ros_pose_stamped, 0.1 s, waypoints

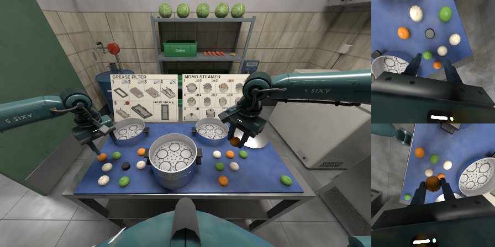R 422 -185 185, 0 0 -100, 81 59 0, 37. L 432 312 138, 1 0 -100, -70 72 -1, 56. Base. Head 0 40. Camera 114 0 525, 77 0 -64, 0 -100 0
right_pose: {position: {x: 0.4216, y: -0.1847, z: 0.1850}, orientation: {x: -0.454, y: -0.891, z: 0.000, w: 0.001}}
right_gripper: {position: 0.0367}
left_pose: {position: {x: 0.4316, y: 0.3123, z: 0.1385}, orientation: {x: -0.377, y: 0.926, z: -0.003, w: 0.002}}
left_gripper: {position: 0.0563}
base: {forward: 0.0000, left: 0.0000, turn_left: 0.000}
head: {pan: -0.001, tilt: 0.698}

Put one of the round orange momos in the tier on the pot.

right_pose: {position: {x: 0.4241, y: -0.1142, z: 0.2173}, orientation: {x: -0.471, y: -0.882, z: 0.000, w: 0.001}}
right_gripper: {position: 0.0337}
left_pose: {position: {x: 0.4522, y: 0.3735, z: 0.1026}, orientation: {x: -0.411, y: 0.911, z: -0.001, w: 0.005}}
base: {forward: -0.0001, left: 0.0001, turn_left: 0.001}
head: {pan: -0.007, tilt: 0.698}
